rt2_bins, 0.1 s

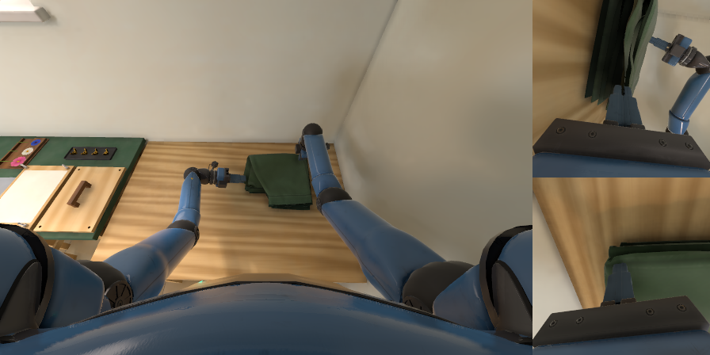R 699 -178 889, 21 2 -98, -97 -8 -21, 0. L 570 112 888, 12 -94 -31, 4 -31 95, 3. Base. Head 0 57. Camera 99 0 1639, 54 0 -84, 0 -100 0

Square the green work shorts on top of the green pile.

0 128 128 128 128 128 128 255 126 127 128 128 128 128 250 128 128 128 128 128
